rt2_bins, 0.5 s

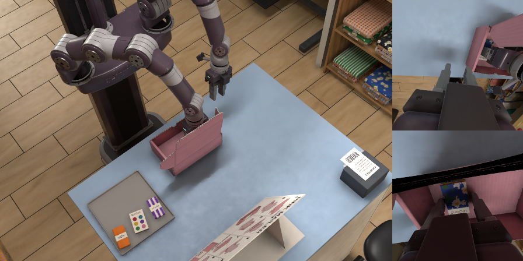R 460 42 23, 0 -1 -100, -4 -100 1, 67. L 417 187 137, 9 -20 -98, 0 -98 20, 34. Base. Camera 1298 -513 1584, -46 31 -83, 63 77 -7

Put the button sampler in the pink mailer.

0 126 111 192 128 128 127 87 128 128 128 128 128 128 163 128 128 128
